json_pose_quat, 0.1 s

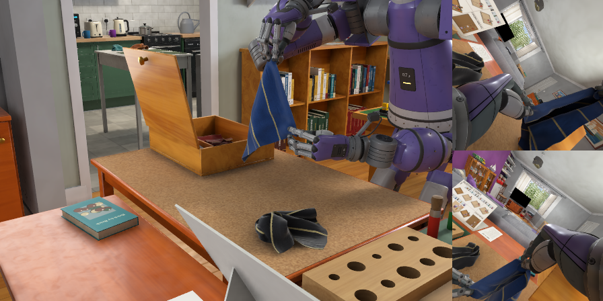R 506 -69 1127, 34 6 -94, 93 16 34, 0, tips 15 38 125, 21 49 125, 3 48 125, -13 47 122. L 493 -3 942, 35 -93 14, -94 -35 0, 0, tips 15 -42 125, 23 -50 126, 2 -47 125, -13 -47 121. Base. Camera 1250 804 1239, -54 -79 -30, -82 57 -1
{"right": {"position": [0.506, -0.069, 1.127], "rotation": [0.111, 0.633, 0.754, 0.134], "gripper": 0.000, "thumb": [0.015, 0.038, 0.125], "index": [0.021, 0.049, 0.125], "middle": [0.003, 0.048, 0.125], "ring": [-0.013, 0.047, 0.122]}, "left": {"position": [0.493, -0.003, 0.942], "rotation": [0.432, 0.539, -0.372, 0.620], "gripper": 0.000, "thumb": [0.015, -0.042, 0.125], "index": [0.023, -0.050, 0.126], "middle": [0.002, -0.047, 0.125], "ring": [-0.013, -0.047, 0.121]}, "base": [0.000, 0.000, 0.000]}

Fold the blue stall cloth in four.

{"right": {"position": [0.505, -0.070, 1.126], "rotation": [0.110, 0.626, 0.760, 0.134], "thumb": [0.019, 0.067, 0.111], "index": [0.019, 0.031, 0.117], "middle": [0.005, 0.041, 0.121], "ring": [-0.013, 0.048, 0.122]}, "left": {"position": [0.493, -0.001, 0.944], "rotation": [0.433, 0.547, -0.381, 0.607], "thumb": [0.018, -0.072, 0.110], "index": [0.019, -0.033, 0.117], "middle": [0.005, -0.039, 0.121]}}
